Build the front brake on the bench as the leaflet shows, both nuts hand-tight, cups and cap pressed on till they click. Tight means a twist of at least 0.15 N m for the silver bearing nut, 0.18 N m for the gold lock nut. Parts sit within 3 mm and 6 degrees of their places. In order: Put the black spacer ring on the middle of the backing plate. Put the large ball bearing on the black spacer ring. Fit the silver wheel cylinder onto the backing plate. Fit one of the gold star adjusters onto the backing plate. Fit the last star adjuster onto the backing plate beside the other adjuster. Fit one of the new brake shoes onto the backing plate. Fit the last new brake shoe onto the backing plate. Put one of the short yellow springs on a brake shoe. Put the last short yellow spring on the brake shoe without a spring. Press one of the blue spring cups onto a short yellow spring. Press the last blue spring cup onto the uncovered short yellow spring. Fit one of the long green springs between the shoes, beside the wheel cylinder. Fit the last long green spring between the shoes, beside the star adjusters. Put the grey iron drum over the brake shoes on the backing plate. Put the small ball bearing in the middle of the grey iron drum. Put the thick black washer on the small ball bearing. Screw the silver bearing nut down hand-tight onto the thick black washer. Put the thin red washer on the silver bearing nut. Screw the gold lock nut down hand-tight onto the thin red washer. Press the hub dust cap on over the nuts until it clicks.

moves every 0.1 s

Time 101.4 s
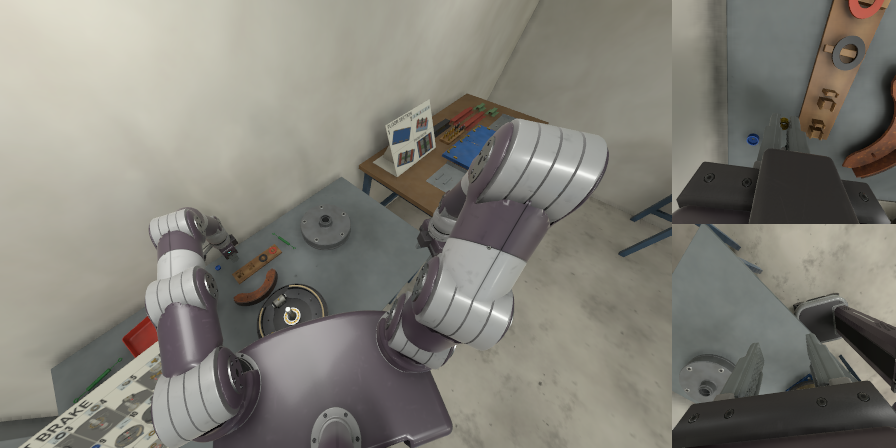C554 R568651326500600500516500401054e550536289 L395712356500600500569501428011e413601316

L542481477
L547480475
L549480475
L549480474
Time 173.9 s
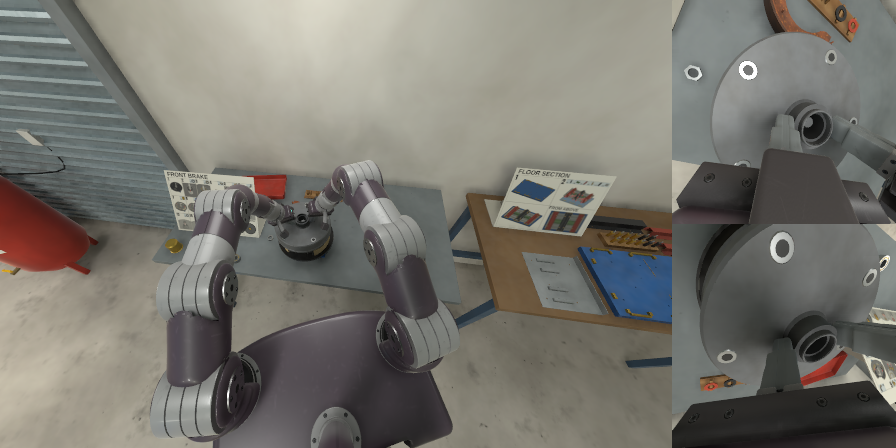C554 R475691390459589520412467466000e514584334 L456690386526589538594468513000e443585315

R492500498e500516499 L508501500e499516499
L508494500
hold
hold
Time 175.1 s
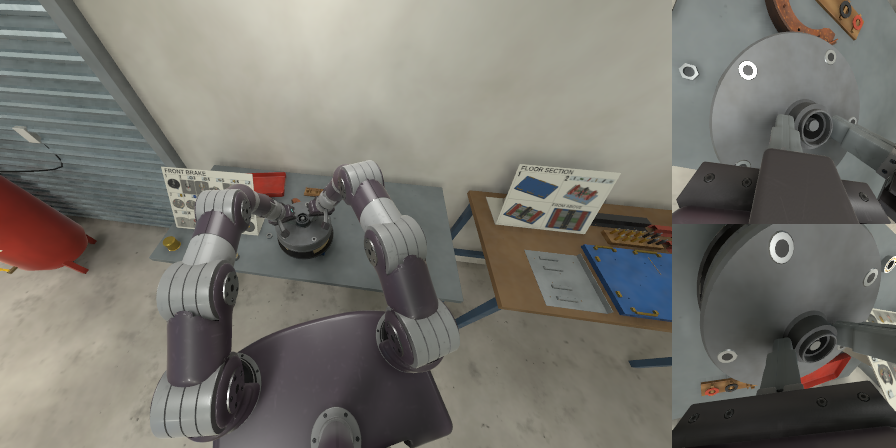C554 R475691391459589521412467466000e514585335 L457690387526589538594468513000e444586316

R492494499 L508496501
R492496499 L507497500
R492496499 L507497500
R492497499 L508498500
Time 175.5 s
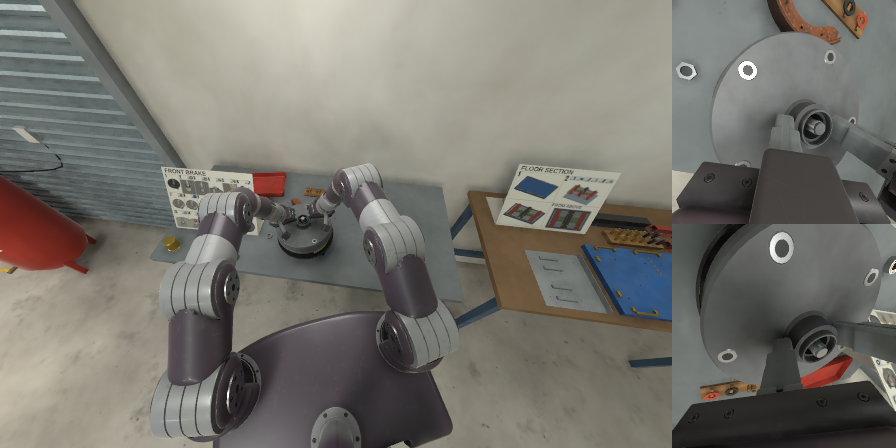C554 R475694391459589520412467466000e514588335 L457694386526589538594468513000e444589316

R492496499 L508499501
R492497499 L508499501
R492497499 L508499500
R492498499 L508498500
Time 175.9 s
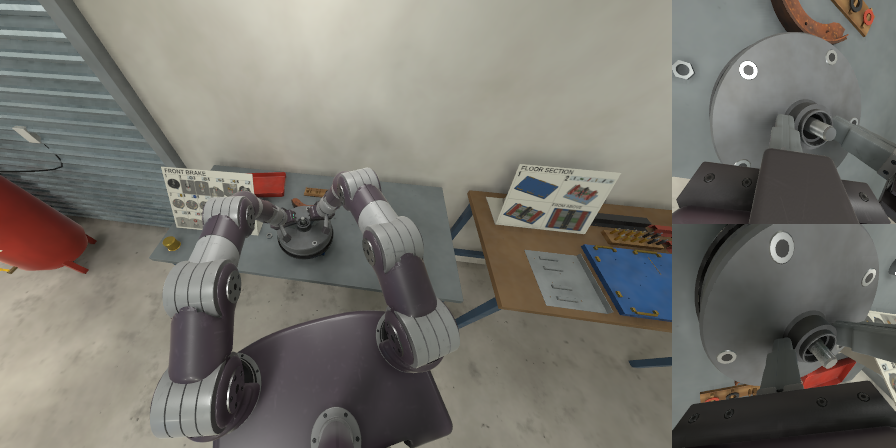C554 R475699390459589520412467466000e514591336 L457698386525589538594468513000e444593317

R492497499 L507498501
R492496499 L507497500
R491494499 L507495500
R492492500 L508493501
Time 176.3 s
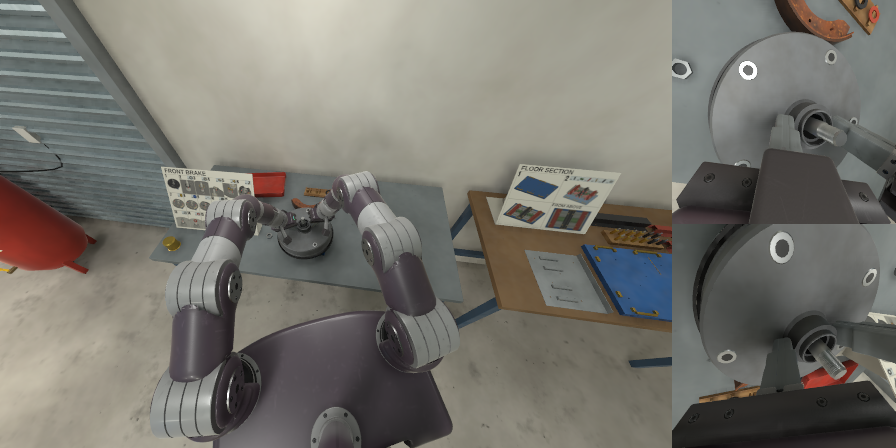C554 R475702390459589520412467466000e514594336 L457701386525589538594468513000e444596317

R492492499 L508493501
R492493499 L508494500
R492495499 L508495500
L508496500
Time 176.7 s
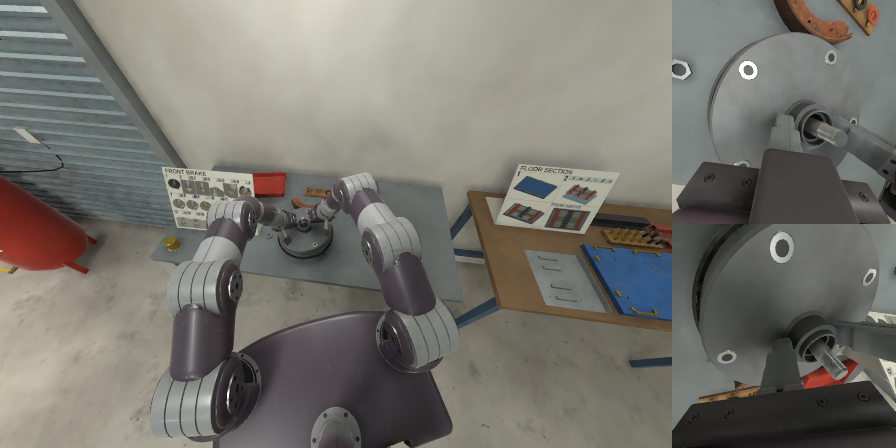C554 R475702392459589521412467466000e514595338 L456701388526589539594468512000e443597319

hold
hold
R495499499 L504500500
R499503500 L500503500
R505503501 L494503498
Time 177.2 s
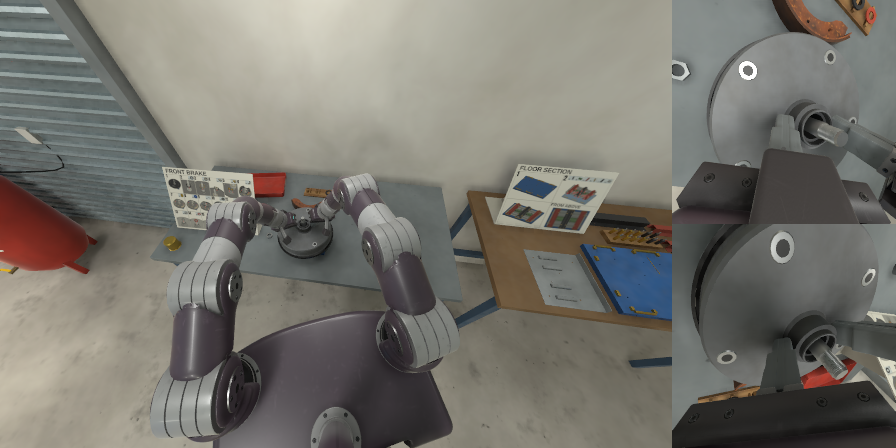C554 R475702393457588521413466465000e514597339 L456702389527588539593466511000e442598320

R511499503 L488499497
R514481505 L485482497
R515465503 L485466495
R516457501 L485457493
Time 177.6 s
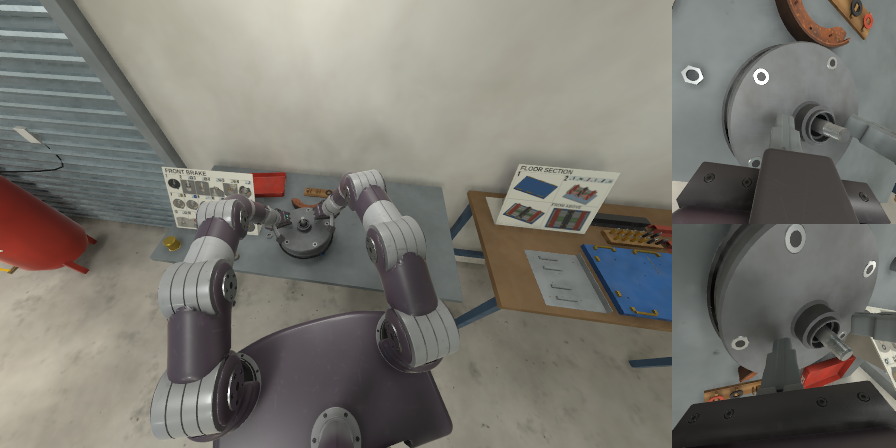C554 R480697394456587521413464466000e518592338 L451696387529587539593465511000e439593317

R516459500 L486459492
R510474500 L491474495
hold
R500499500 L499499500
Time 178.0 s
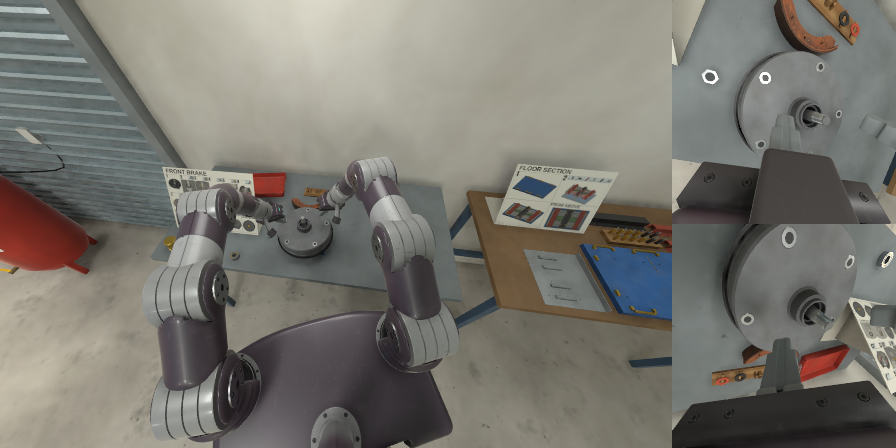C554 R484686396456587521413464466000e521583338 L447685387529587539593465511000e436584316

hold
hold
L501497497
R500497496
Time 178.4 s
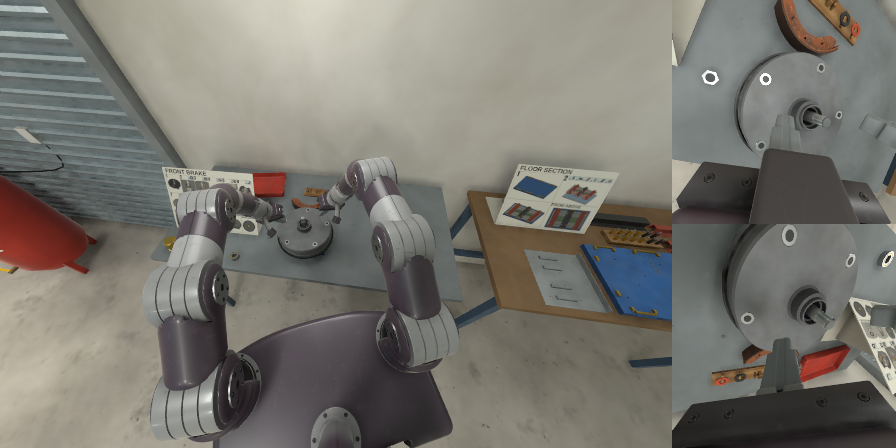C554 R484686395456587521413464466000e521583337 L447685386529588539593465511000e436584315

R500497497
R500498498
hold
hold
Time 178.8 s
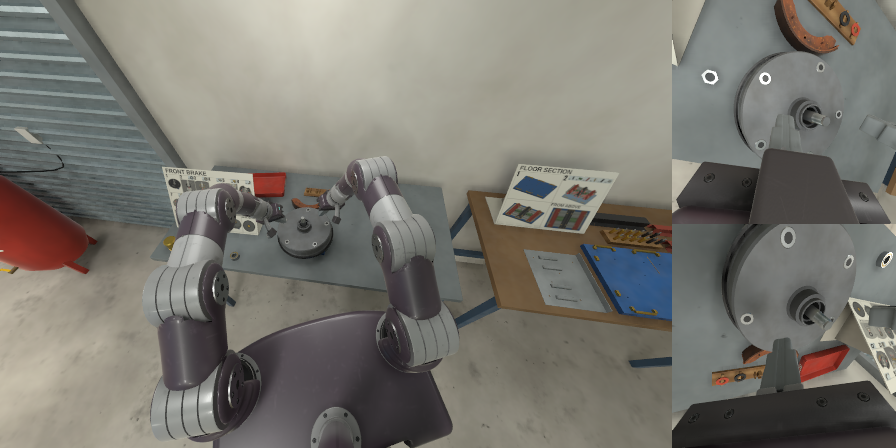C554 R484685395456587521413464466000e521582337 L447685386529588539593465511000e436584315

hold
R500479498 L493494484498500501500
R500460498 L484490468497500502500
R500449497 L479486457496500503500
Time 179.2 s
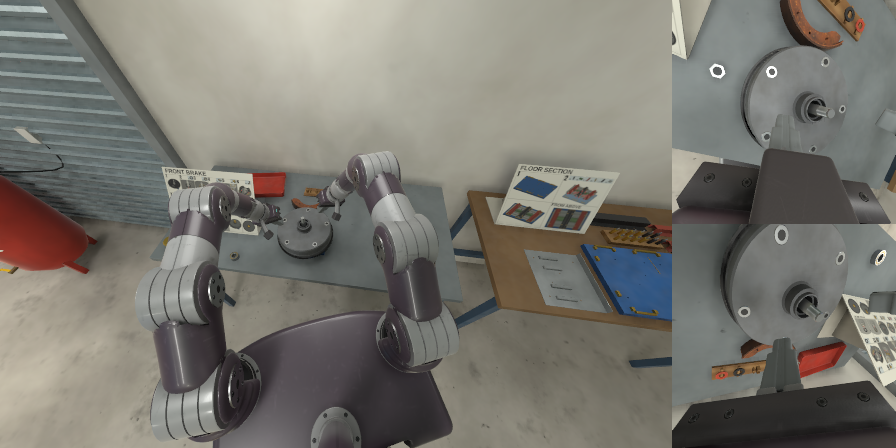C554 R484678394456587521413464466000e521576334 L444684380527589537593466512000e435579312

R500450496 L477485452495500504514
R501450498500500499500 L476485450494501504510
R501454499 L476486450493501504508
R500470499 L476486451493500504500
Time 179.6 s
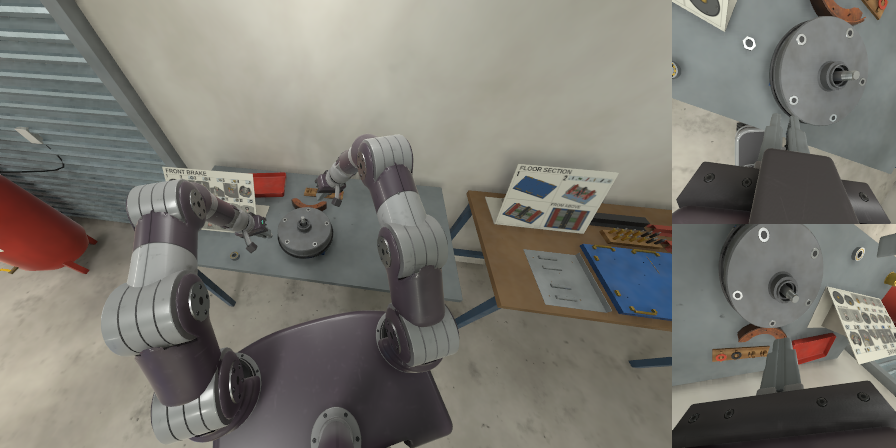C554 R484658395456587522413465466000e523564329 L434677362523592531595472513014e431567304

L476486451494500505510
R500498499 L476486451494500505500
L476486450493500504508
L476486450493500504500
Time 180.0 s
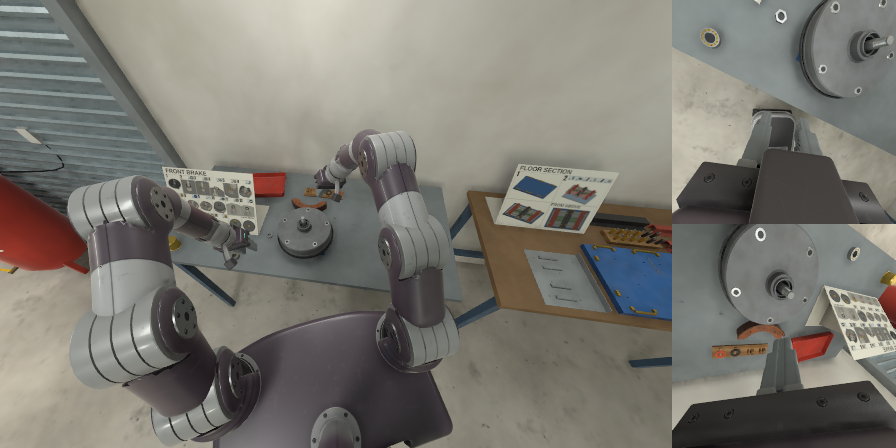C554 R484655395456587521413465466000e523562328 L423671342517596524597479515032e427557293

L476486451493500504508
L476485451493500504500
L476485450493500505500
L476485450494500505500
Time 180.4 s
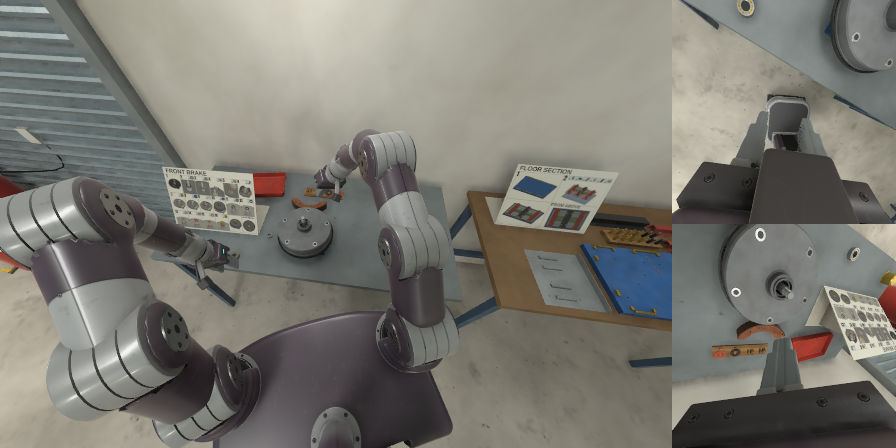C554 R484655395456587521413465466000e523562329 L414666325513598517597484517040e424548282

L477485451494500505500
L477486451493500504500
L476486451493500504500
L475485450491500506500
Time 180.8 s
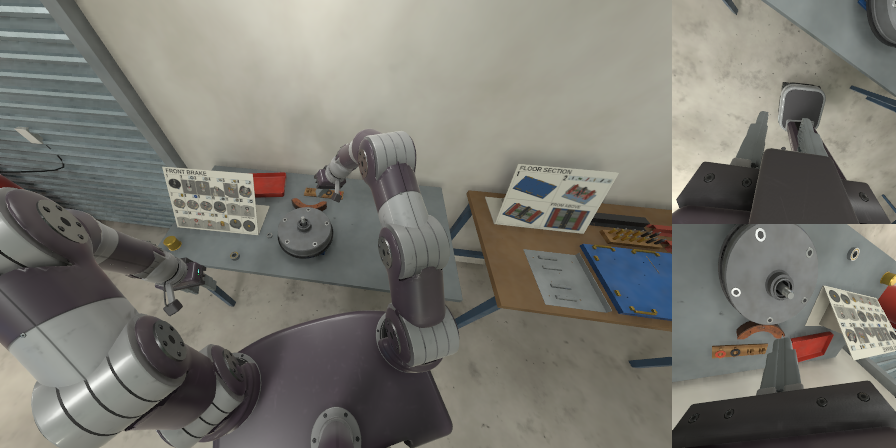C554 R484655395456587521413465466000e523562329 L403659303506599509598492518040e423542270

L476485450490500507500
L479486456493500505500
L483488464
L490492478
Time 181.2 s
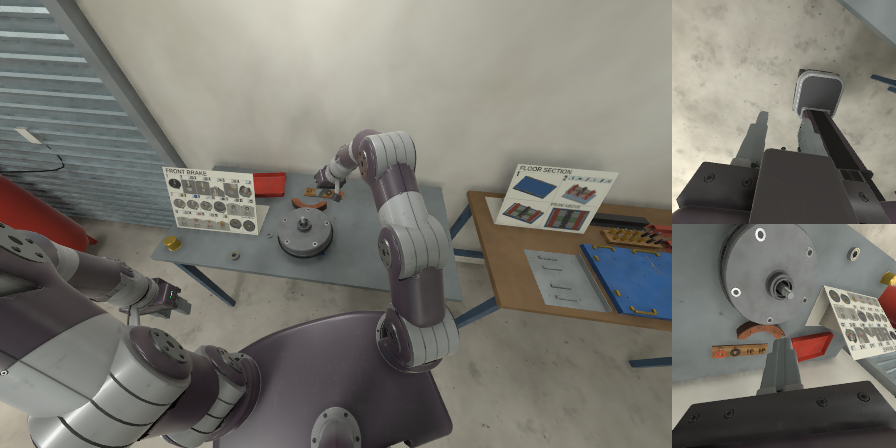C554 R484655395456587521413465466000e523562329 L394654286501600502598499518040e424538261

L496497490
hold
hold
hold
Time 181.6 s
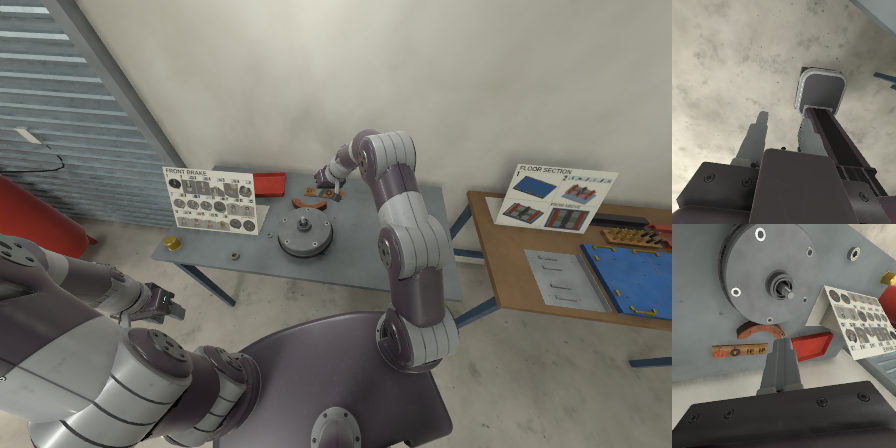C554 R484655395456587521413465466000e523562329 L393653284500600501598500518040e424537260

hold
R501499499
R501500500 L501499499
hold
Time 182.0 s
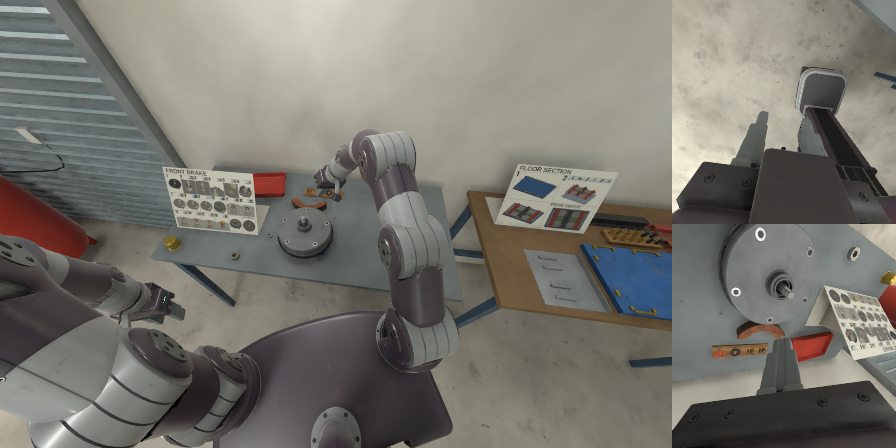C554 R484655395456587521413465466000e523563329 L393653283500600500598500518040e424537260

hold
hold
hold
B502500502
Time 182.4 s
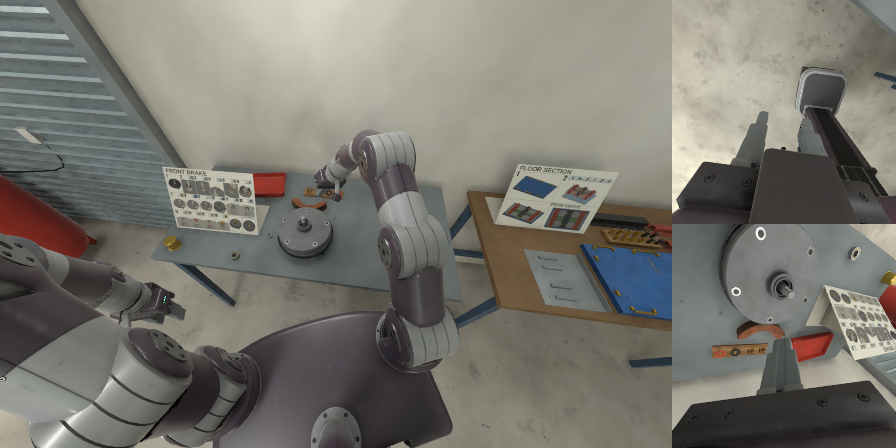C554 R484656396456587521413465466000e523563329 L393653284500600500598500518040e424537260

B510499509
B522497519
B533496529
B542495538
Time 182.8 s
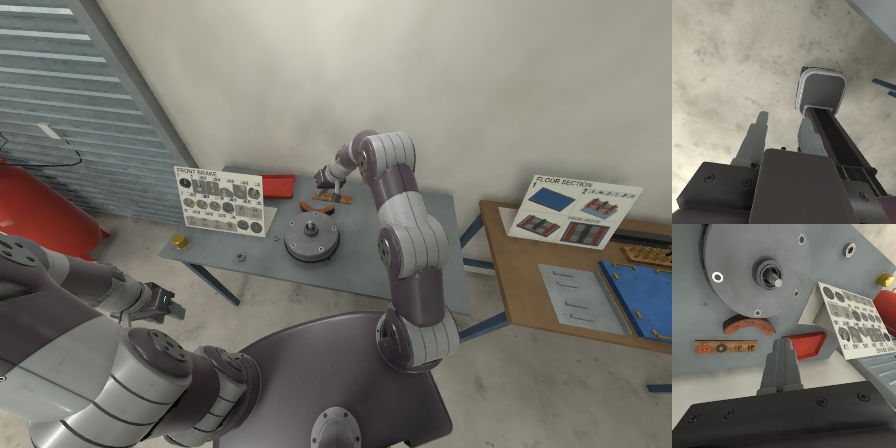C553 R484655396456587522413465466000e524563329 L393653284500600501598500518040e424537261

B550494545
R500500502 B556494550
B560494553
B561494554
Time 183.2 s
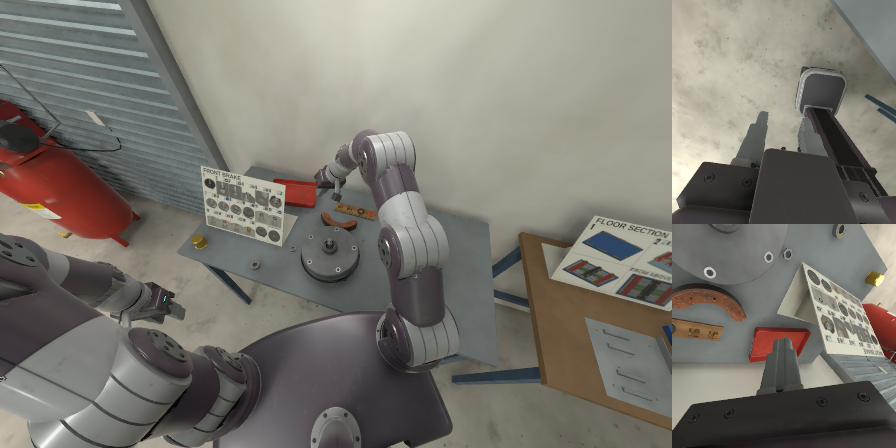C554 R484655396456587521413465466000e525563325 L393653284500600500598500518040e425537258

B559494552
B555495549
B549495544
B540496536
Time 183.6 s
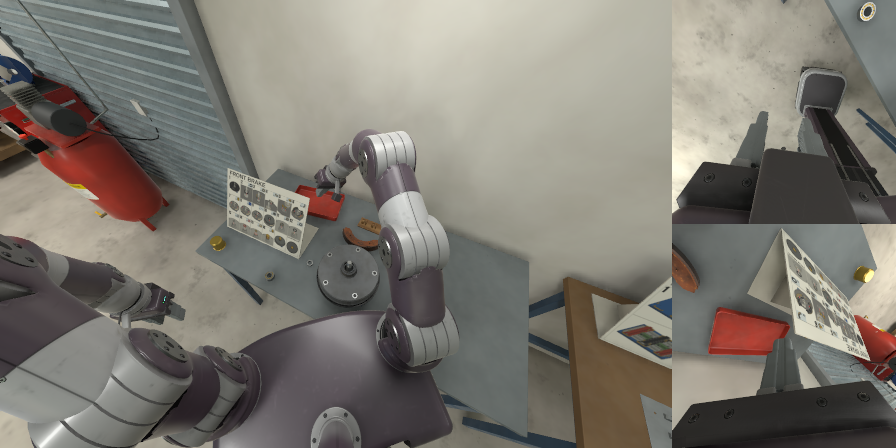C554 R484656395456587521413465466000e525562325 L393653283500600500598500518040e425537257

B531496528
B520498518
hold
hold
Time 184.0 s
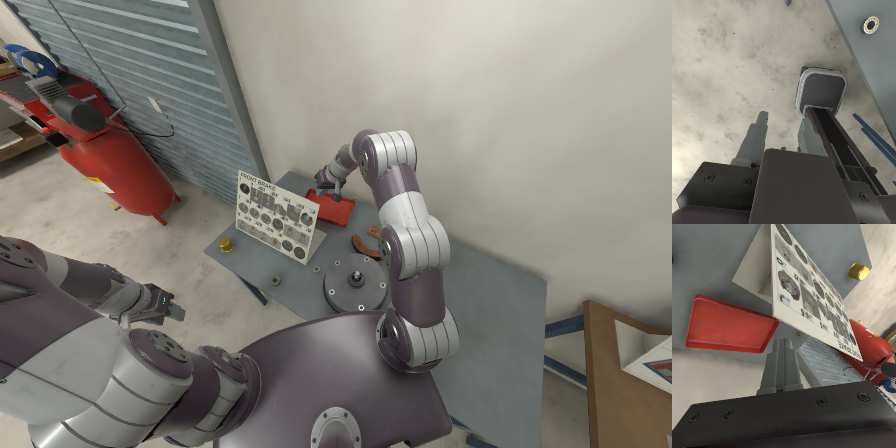C554 R484656394456587521413465466000e524562327 L393653282500600500598500518040e425537258

hold
hold
hold
hold
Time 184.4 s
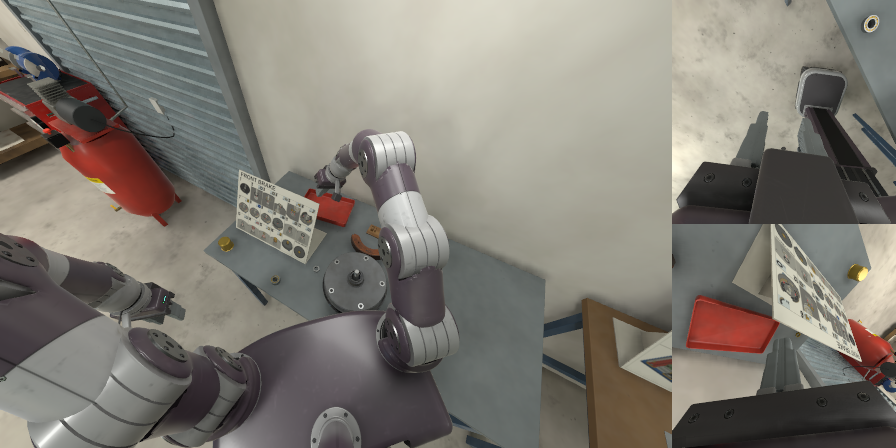C554 R484655396456587521413465466000e523563330 L393653284500600500598500518040e424537261

hold
hold
hold
hold
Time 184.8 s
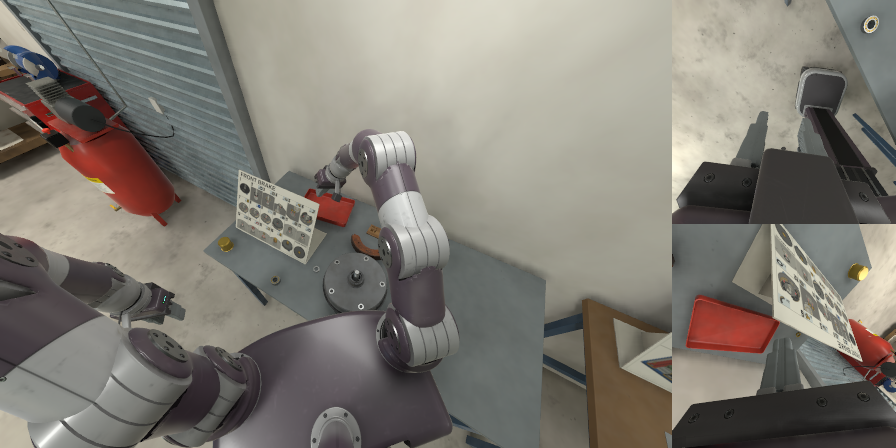C554 R484655396456587521413465466000e523563329 L393653283500600500598500518040e424537260

hold
R489500486499498498500
R477500472498497496514
R469500462497496494507
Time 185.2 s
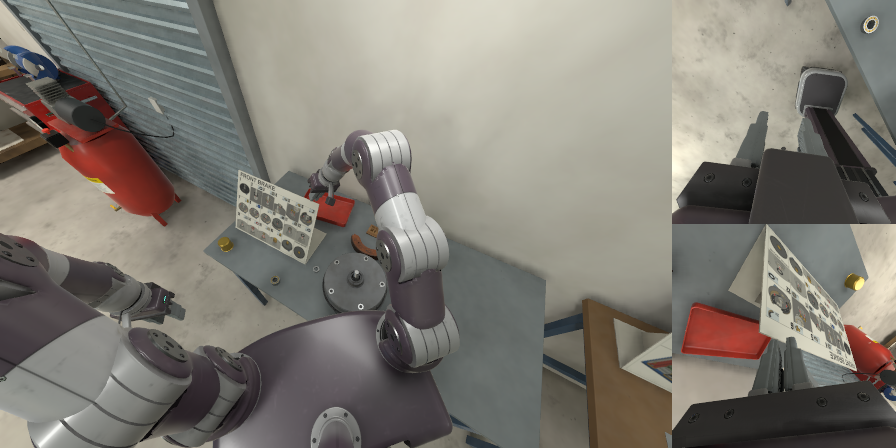C554 R478656388459589519413467464014e520561326 L393653283500600500598500518040e424537260

R467500458497495493506
R465503457497494493500
R467508459497494493510
R469516461497494493500
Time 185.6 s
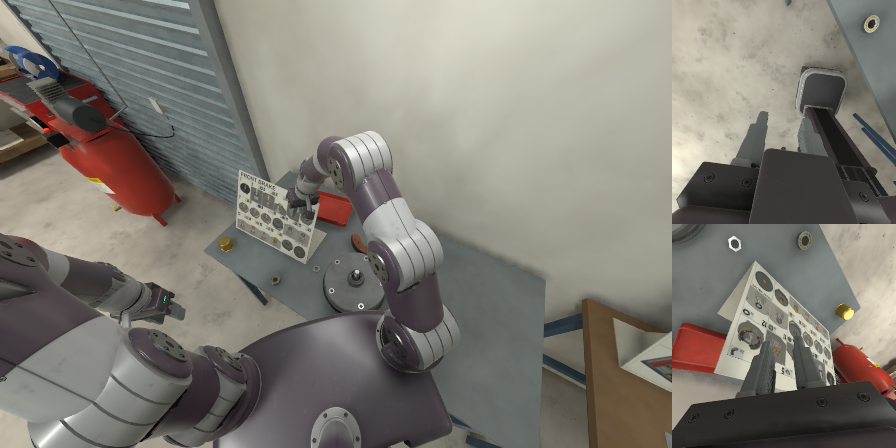C554 R463658372467594512413475458025e510558320 L393653284500600500598500518040e425537261

R471524464497495493511
R475532468498495494500
R478539471498494494511
R481544474498494493500
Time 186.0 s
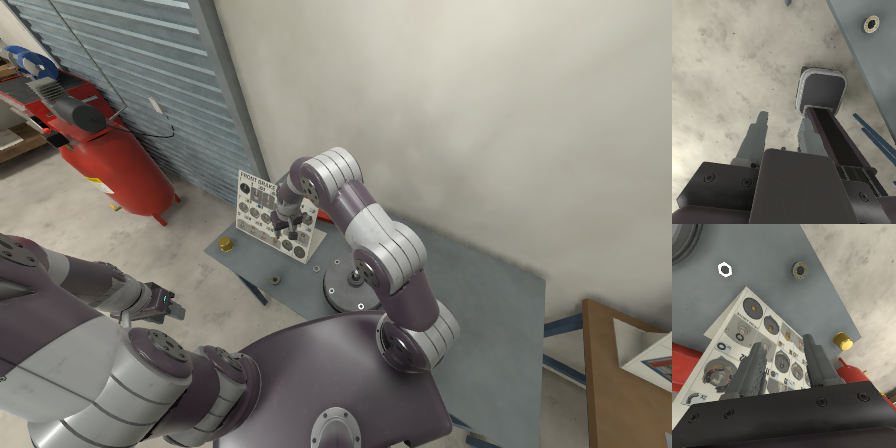C554 R452673359476597506414482451047e499564318 L393653284500600500598500518040e425537260

R483545477498495493504
R484546478498495494500
R485546478499495493500
R485547478501495491500
